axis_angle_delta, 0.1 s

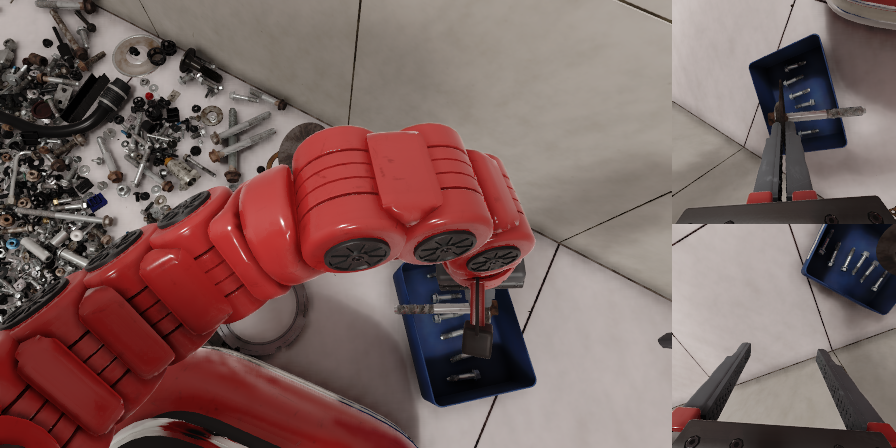R 448 -396 261, 8 -5 -100, 59 81 0, 80. L 449 -160 212, -3 -37 -93, -35 87 -34, 3. Camera 319 -5 728, 28 9 -96, 38 -92 2

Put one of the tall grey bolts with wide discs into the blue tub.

right position: 0.0 0.0 0.0
left position: -1.8 -5.4 0.3; rotation: -0.37 -0.04 -0.93 7.3; gripper: 0.0
